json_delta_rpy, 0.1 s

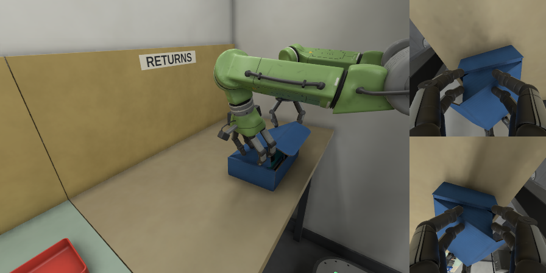R 428 -109 920, -12 33 -94, -94 -34 0, 50, tips 18 -33 146, 18 33 147, -18 33 147, -18 -34 147. L 426 154 920, -11 -32 -94, 94 -33 0, 49, tips 19 32 146, 18 -32 146, -18 -33 147, -18 35 147. Base. Camera 212 627 1207, 59 -69 -41, -78 -63 -7

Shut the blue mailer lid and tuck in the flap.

{"right": {"position": {"x": 0.2, "y": -1.0, "z": 6.0}}}
